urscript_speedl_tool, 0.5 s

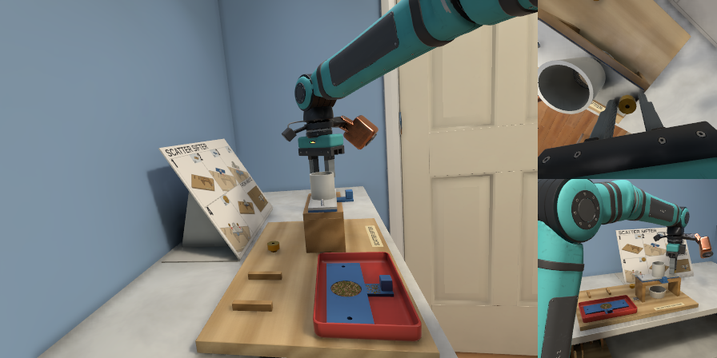R 121 147 732, 0 100 0, -60 0 80, 36. Camera 279, -2 16 99, 99 10 0

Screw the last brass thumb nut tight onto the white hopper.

speedl(in_tool([-0.001, 0.000, -0.080, 0.00, 0.00, -0.41]), a=5)
rq_move(171)
